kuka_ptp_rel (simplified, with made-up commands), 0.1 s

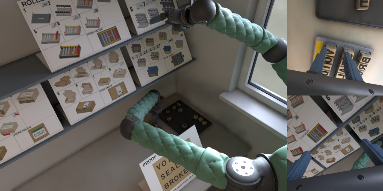R joints 115 -14 -52 80 57 -93 86, 589 440 945, 69 52 -51, 29 -84 -46, 110. L joints 83 48 -108 76 91 -67 -36, 890 445 70, 0 0 -100, -90 -43 0, 36. Torso joints 870. Base. Camera -372 643 1442, 74 -8 -67, -15 -99 -5

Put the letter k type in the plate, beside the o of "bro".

R: PTP_REL {A1 -0.19, A2 0.06, A3 -0.11, A4 0.26, A5 -0.08, A6 0.01, A7 0.13}
L: PTP_REL {A1 0.68, A2 -0.26, A3 -0.65, A4 2.63, A5 -0.63, A6 0.06, A7 3.86}
SET_torso({t1 2.3})
